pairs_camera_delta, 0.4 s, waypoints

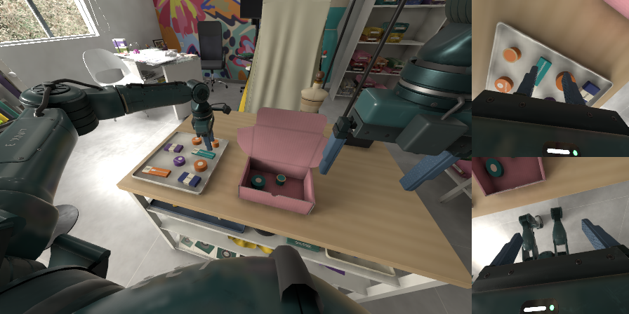R 207 26 250, 0 74 67, 96 18 -20, 110. L -102 -56 633, 9 70 71, -4 71 -70, 45. Base. Head 16 42. Camera 481, 0 -74 -67

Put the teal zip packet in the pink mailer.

R: position x=+0 y=+0 z=+0 | L: position x=-43 y=-16 z=+36 rotation rx=-2.0 ry=+10.2 rz=+16.0 | base forward=+0 left=+0 turn_left=+0.0 | head pan=-0.1 tilt=+0.0
